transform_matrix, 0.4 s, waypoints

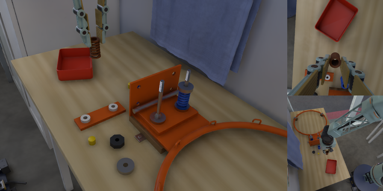R 428 635 177, 2 0 -100, 1 100 0, 31. Camera 1007 358 465, -61 50 -62, 60 80 5
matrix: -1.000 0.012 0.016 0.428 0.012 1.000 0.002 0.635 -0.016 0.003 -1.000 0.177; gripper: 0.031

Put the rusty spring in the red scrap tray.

matrix: -1.000 0.011 0.002 0.293 0.011 1.000 -0.002 0.616 -0.002 -0.002 -1.000 0.122; gripper: 0.021
